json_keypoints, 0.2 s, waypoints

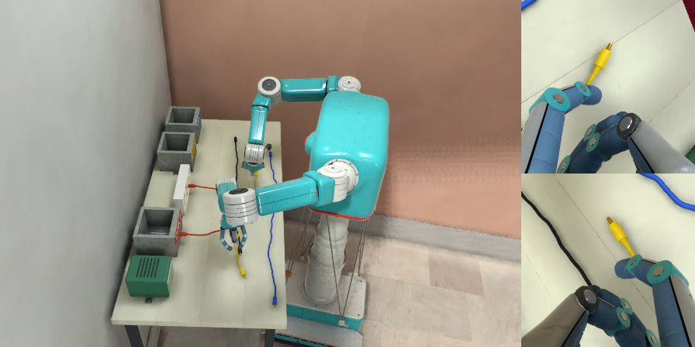R 379 -69 91, 14 -53 -84, -19 81 -55, 0, tips 0 24 80, 17 0 123, 0 -6 96, -17 0 123. L 339 358 92, -26 48 -84, -40 74 55, 0, tips 0 -23 80, 17 0 123, 0 6 96, -17 0 123. Base. Camera 59 1332 1373, 15 -72 -67, -97 -23 3
{"right": {"points": [361.8, -5.7, 191.1, 381.1, -77.1, 96.1, 377.2, -60.8, 85.1], "thumb": [0.0, 23.6, 79.7], "index": [17.0, 0.0, 122.8], "middle": [0.0, -5.8, 95.9], "ring": [-16.9, 0.0, 123.0]}, "left": {"points": [370.2, 300.4, 192.6, 334.6, 365.1, 97.5, 342.6, 350.4, 86.6], "thumb": [0.0, -23.2, 79.6], "index": [16.8, 0.0, 123.3], "middle": [0.0, 6.1, 96.1], "ring": [-17.0, 0.0, 123.1]}, "base": [0.0, 0.0, 0.000]}

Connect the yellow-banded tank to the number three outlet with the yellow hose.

{"right": {"points": [362.2, -7.1, 174.0, 372.3, -80.6, 79.1, 370.0, -64.0, 68.1], "thumb": [0.0, 23.7, 85.3], "index": [17.4, 0.0, 122.8], "middle": [0.0, -13.8, 83.5], "ring": [-17.3, 0.0, 123.0]}, "left": {"points": [370.1, 307.8, 176.8, 326.5, 367.4, 81.7, 336.3, 353.8, 70.7], "thumb": [0.0, -23.2, 85.0], "index": [16.7, 0.0, 123.4], "middle": [0.0, 13.8, 82.9], "ring": [-17.3, 0.0, 122.8]}, "base": [0.2, 0.0, 0.000]}
